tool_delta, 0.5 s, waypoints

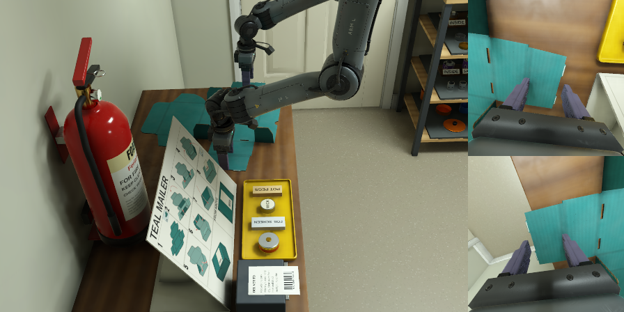R -15 995 1584, -2 100 -6, -17 -6 -98, 64. L -91 996 1148, 0 100 6, -17 6 -98, 65. Base. Camera 1025, -4 65 76, 100 7 0

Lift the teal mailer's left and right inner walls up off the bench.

R500507516500501500500 L500492516500501500500 B500500500
